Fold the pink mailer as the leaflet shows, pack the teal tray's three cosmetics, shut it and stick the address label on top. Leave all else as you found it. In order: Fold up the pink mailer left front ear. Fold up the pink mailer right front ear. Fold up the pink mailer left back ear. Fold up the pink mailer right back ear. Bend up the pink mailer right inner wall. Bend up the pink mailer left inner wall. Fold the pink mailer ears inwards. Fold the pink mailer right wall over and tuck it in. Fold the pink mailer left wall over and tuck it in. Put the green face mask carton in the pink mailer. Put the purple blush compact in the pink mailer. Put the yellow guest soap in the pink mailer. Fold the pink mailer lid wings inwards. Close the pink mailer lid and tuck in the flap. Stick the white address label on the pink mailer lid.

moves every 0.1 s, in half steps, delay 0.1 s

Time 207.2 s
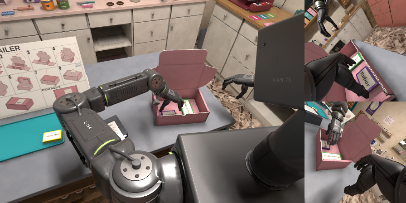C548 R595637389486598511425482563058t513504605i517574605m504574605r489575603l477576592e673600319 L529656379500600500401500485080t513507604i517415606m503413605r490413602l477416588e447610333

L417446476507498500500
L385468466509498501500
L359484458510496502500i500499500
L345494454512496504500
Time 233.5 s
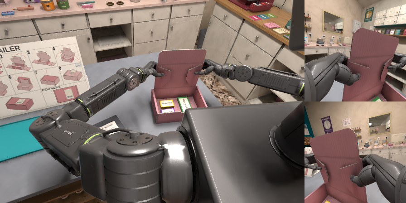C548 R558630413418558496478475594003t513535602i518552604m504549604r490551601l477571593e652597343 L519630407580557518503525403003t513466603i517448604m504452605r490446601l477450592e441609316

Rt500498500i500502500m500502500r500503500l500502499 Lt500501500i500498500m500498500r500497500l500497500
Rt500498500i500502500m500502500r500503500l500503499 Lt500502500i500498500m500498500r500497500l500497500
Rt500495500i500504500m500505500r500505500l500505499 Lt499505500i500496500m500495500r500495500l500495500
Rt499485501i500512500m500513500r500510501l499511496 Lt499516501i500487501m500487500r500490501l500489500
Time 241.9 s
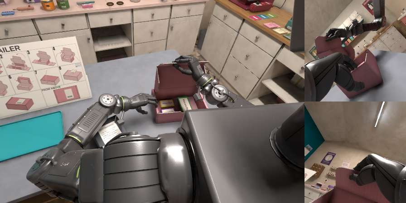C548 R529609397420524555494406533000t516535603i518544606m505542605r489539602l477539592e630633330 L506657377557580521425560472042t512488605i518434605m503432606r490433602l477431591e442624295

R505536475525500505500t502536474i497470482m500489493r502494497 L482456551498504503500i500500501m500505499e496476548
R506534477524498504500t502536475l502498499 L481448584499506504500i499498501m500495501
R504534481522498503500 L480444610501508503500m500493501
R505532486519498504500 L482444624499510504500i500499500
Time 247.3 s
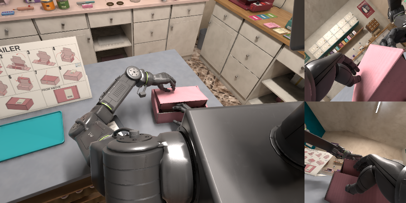C548 R533655369422538549492416554049t512509605i518570605m503570605r490569602l476570592e636639308 L530647400555583513419556482009t512470604i518449606m503449605r490449603l477447591e459621324

R503488471t500512500i500488500m500488500r500488500l501490499 L505506493
R505486455t500511500i500488500m500488500r500488500l500490499 L504508491t509512502
R507484444t500508500m500495500r500496500l499498500 L502508490
R509482441t501512497i500494499m500497499r500496500l500496500 L501506488t503507501
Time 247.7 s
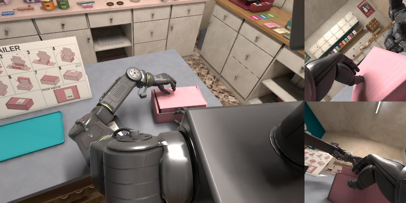C548 R534654364422539549492416554020t512522605i518555605m503555605r490554602l477556591e638639306 L530647399555583513419556482015t519477606i518449606m503449605r490449603l477447591e459622323

R525480464496500492500t503527489i499486495m500492497l500497500 L501506488t502505500
R552476499492504480500t500501500i500498500m500496500e544478465 L501508488t500503500e493500495
R573474528489506470500t501505499i500497500m500498500e557466471 L502510487t499502500
R585472542485508465500t501506498i500495499m500499500e566454492 L503512485t498501500
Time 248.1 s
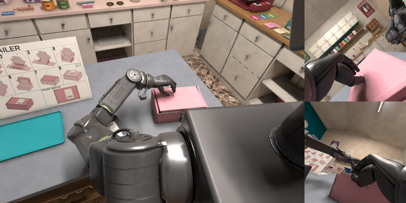C548 R539651360425545548488419557000t513536601i517548604m503550604r490552602l477553592e643637300 L530648397555583513419556482016t519478606i518449606m503449605r490449603l477447591e458622322

R589470547485508465500t500499501i500499500m500499500e573436524 L504514488t497500500
R589470547485508463500t499490503i500504501m500501501 L504516491t497500500
R590472550485508463500i500504501 L502516494t497500500
R590474550483508461500 L502514497t498499500
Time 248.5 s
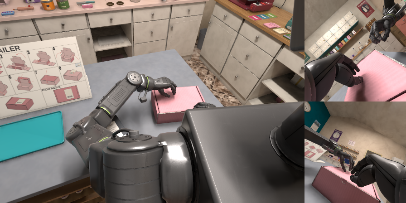C548 R554647367438563547475427564005t513532603i518549605m503550605r490552602l477553591e654628302 L530650396555583513419556482014t515476605i518449606m503449605r490449603l477447591e458623321

R590476550483510461500 L501512498500498500500t498499500
R590476550483510461500 L501508498t498501500
R591476551484510460500 L501496498
R590474553483508461500 L501478498t498504501
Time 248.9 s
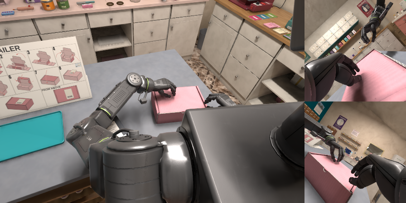C548 R569643376456579543464440572010t513528604i518551605m503551605r490552602l477553591e665611311 L530652395555583513419556481008t514470604i518449606m503449605r490449603l477447591e458623321

R587478553483506461500 L497464498499492502500t498504501
R585480554482500463500 L491456496498484503500t499501501
R581486556482492466500 L483456493494470505500t500499500
R576490560482482470500 L477458491493456507500
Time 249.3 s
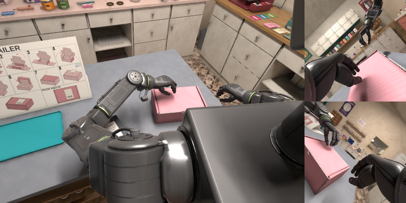C548 R584641385475590536454457577010t513528604i518551605m503551605r490552602l477553591e671596316 L530647396552584515420555476012t512474605i518449606m503449605r490449603l477447591e455622320

R572494564481474475500 L470460491492446509500
R569498569482466477500 L468460490492440509500t501499500
R568498571480464479500 L469460488490436508500
R565498572481462482500 L470460487491436506500
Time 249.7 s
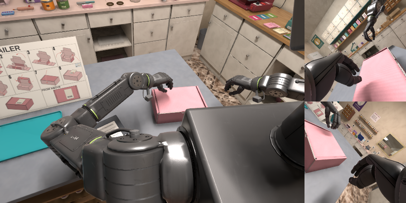C548 R597641395485596522437473573010t513528604i518551605m503551605r490552602l477553591e672587319 L525641395541588525428548450011t512473605i518449606m503449605r490449603l477447591e445616315

R563498570481460482500 L471460490491434506500
R560500568481458482500 L469460493492432509500
R560500568481458482500 L465462495492430509500
R558500567481458482500 L462464495493430510500
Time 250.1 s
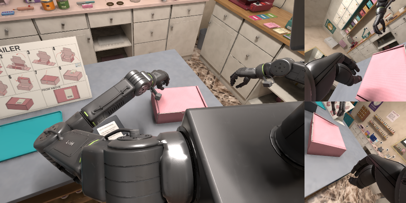C548 R608641407493599509421489560010t513528604i518551605m503551605r490552602l477553591e668586327 L520635393526591532448541425010t513472605i518449606m503449605r490449603l477447591e443616311

R547500552484468484500 L459468493500434507500
R527498531492480490500 L454472490509440504500
L446480487522450500500
L438490481537460496500e495530433
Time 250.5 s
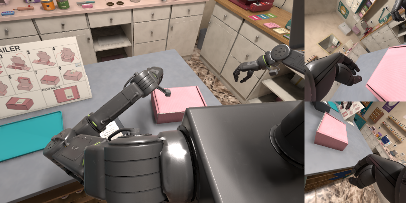C548 R616642415499600500411499546010t513528604i518551605m503551605r490552602l477553591e661588337 L513630393511591540477541412010t513472605i518449606m503449605r490449603l477447591e447622309

L432500479549468495500e489532407
Re497494505 L427504479559472495500e494536389
L427508479564476496500
L427510479566478497500
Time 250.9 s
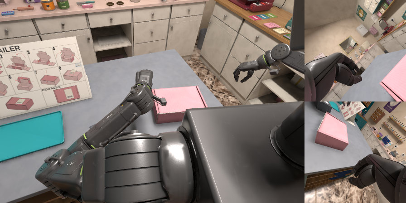C548 R616641415500600500411500545010t513528604i518551605m503551605r490552602l477553591e661588337 L501628391504576564495564424010t513472605i518449606m503449605r490449603l477447591e445627296

R499498497500500500500 L442512482552484499500
L464512485530490502500
L484510491513494502500
L492506497
